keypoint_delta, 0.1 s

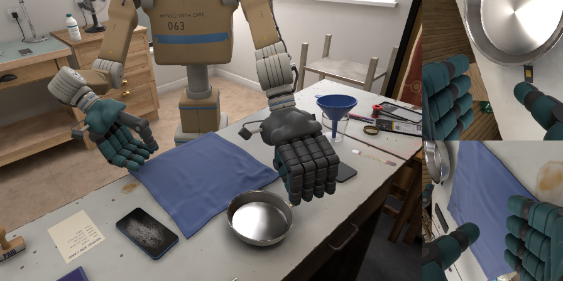R -214 463 663, 70 67 -25, -63 74 23, 36, tips 0 -32 180, 43 30 183, 14 30 183, -14 30 183, -43 30 183. L 177 468 498, 18 83 -53, -27 56 78, 59, tips 0 44 181, 43 -41 184, 14 -41 184, -14 -41 184, -43 -41 184. Camera 550, -3 55 83, 100 6 0

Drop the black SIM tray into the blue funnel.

R500500500503497498497503500t500500500i500500500m500500500r500500500l500500500 L500522494499502501500495494t500501500i500500500m500500500r500500500l500500500
